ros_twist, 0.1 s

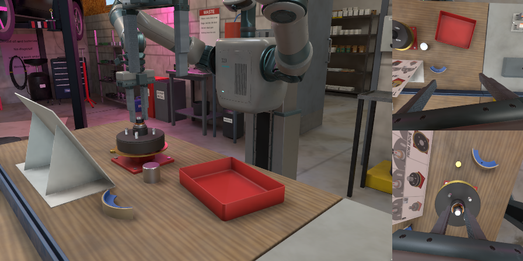R 550 -44 168, 0 0 -100, -99 -12 0, 40. L 709 379 378, 0 0 -100, -24 97 0, 128. Camera 1043 963 437, -57 -77 -28, -80 60 -2

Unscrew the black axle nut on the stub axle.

right_twist: {linear: {x: 0.001, y: 0.004, z: 0.000}, angular: {x: -0.01, y: 0.01, z: -0.04}}
right_gripper: {position: 0.000}
left_twist: {linear: {x: 0.000, y: 0.000, z: 0.000}, angular: {x: 0.00, y: 0.00, z: 0.00}}
left_gripper: {position: 0.128}
